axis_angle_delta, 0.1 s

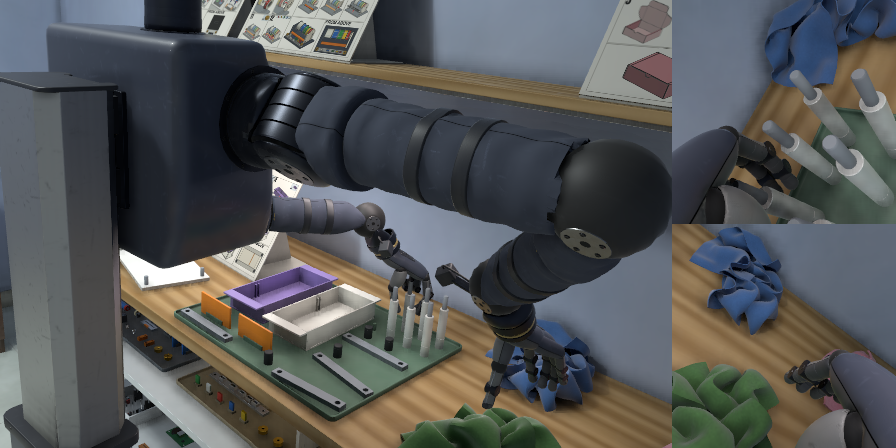R 359 -403 152, 0 0 -100, 98 -19 0, 96, tips 15 -12 123, 21 106 124, 4 106 125, -13 107 122, -28 104 102. L 630 -42 62, 0 0 -100, -75 66 0, 30, tips 15 -25 124, 24 -69 126, 6 -69 125, -10 -40 66, -22 -40 59. Base. Camera -450 -694 653, 74 60 -31, 65 -76 8

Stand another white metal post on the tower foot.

right position: 0.0 0.0 0.0
left position: 0.0 0.1 0.0; rotation: 0.33 -0.84 0.43 0.1; gripper: 2.8; thumb: 0.0 -0.1 0.1; index: 0.0 0.2 0.0; middle: 0.0 0.1 0.0; ring: 0.0 0.0 0.0; little: 0.0 0.0 0.0
base: 0.0 0.0 0.0
